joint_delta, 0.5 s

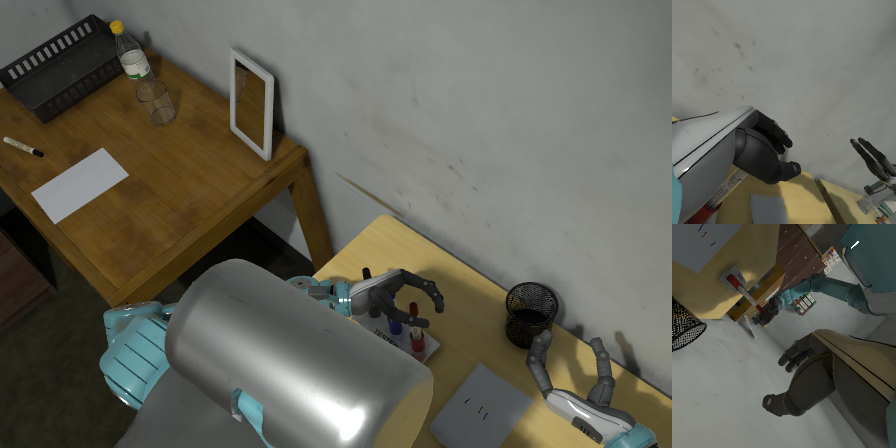R joints 63 72 -88 126 43 23 -75, 455 -128 984, 88 47 6, -47 88 1, 50, tips 15 14 124, 21 79 126, 4 79 126. L joints 16 50 -40 109 -22 17 149, 436 96 896, -6 -100 -5, -100 6 -3, 24, tips 15 -27 125, 21 -67 126, 4 -66 125. Torso joints 263. Base. Camera 1 -228 1836, 42 47 -78, 60 -79 -16

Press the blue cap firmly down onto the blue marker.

R503499501500500497502501t500500500i500500500m500500500 L484480517478517531499499t500500500i500500500m500500500 T499 B500500500
